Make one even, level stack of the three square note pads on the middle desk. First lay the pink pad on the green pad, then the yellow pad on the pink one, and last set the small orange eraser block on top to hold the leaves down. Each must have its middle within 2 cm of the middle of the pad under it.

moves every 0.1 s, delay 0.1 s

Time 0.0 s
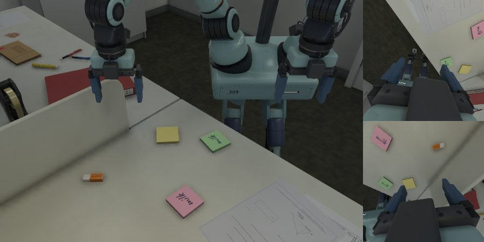C540 R457615406500600500400500501094e493541470 L569610398500600500400500501094e615539456

hold
R505505495500504500500
R513514488500509500500
R524526477500515500500
R534537468500520500500
R541543461500523500500
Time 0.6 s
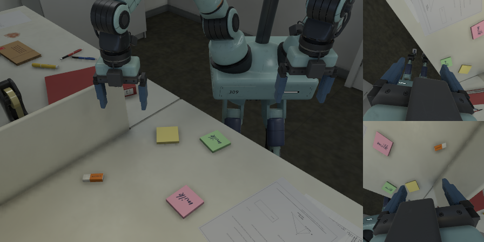C540 R462621401500600500401500513094e493543466 L569610398500600500400500500094e615539456

R544546458500525500500
R544547457500525500500
R544547457500526500500
R545547458499526500500
R545547458499526500500
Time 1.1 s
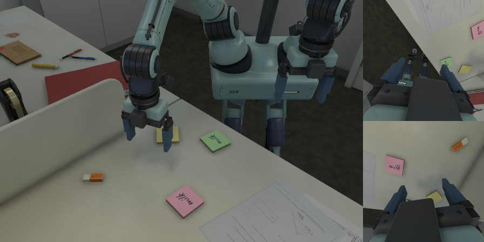C540 R479640384500600501411500546094e497553451 L569610398500600500400500500094e615539456

R545546459499525500500
R543545460500525500500
R538541464500523500500
R531534470500519500500
R521525480499513500500
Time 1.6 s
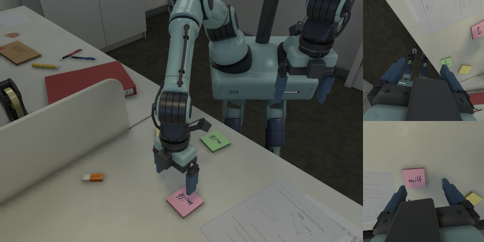C540 R495657369500600501431500572094e505567436 L569610398500600500400500500094e615539456

R512516489
hold
R501504499
hold
hold
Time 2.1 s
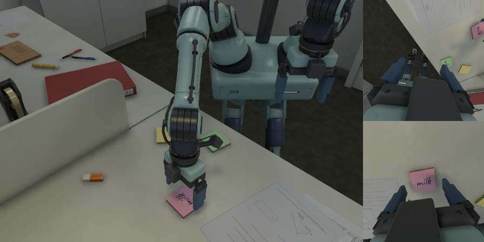C540 R498661366500600500435500576094e507570433 L569610398500600500400500500094e615539456

hold
R500501500
R500508500
R500516500
R500522501
R500522501
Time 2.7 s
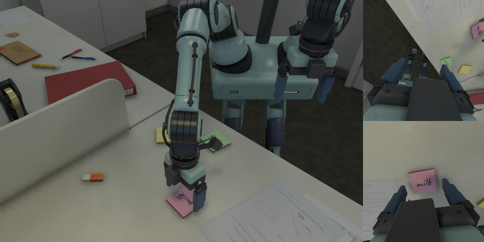C540 R498665366500600500435500576094e507572433 L569610398500600500400500500094e615539456

R500517500
R500512500
hold
hold
hold
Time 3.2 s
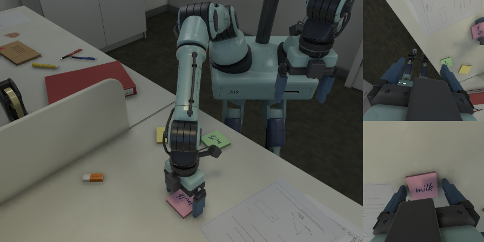C540 R498669366500600500435500576094e507574431 L569610398500600500400500500094e615539456

hold
R500500500501500500474
hold
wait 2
R500496500
R500488500
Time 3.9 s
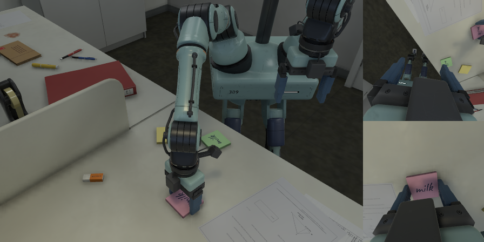C540 R498669366500600500435500576071e507575431 L569610398500600500400500500094e615539456

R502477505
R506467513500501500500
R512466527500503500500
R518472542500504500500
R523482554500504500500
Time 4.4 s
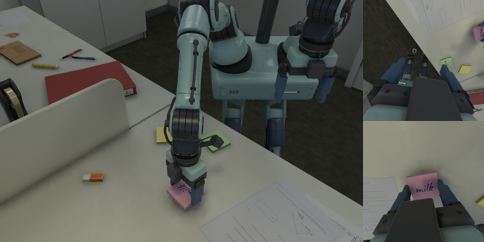C540 R500661369500600500436500576071e507567435 L569610398500600500400500500094e615539456

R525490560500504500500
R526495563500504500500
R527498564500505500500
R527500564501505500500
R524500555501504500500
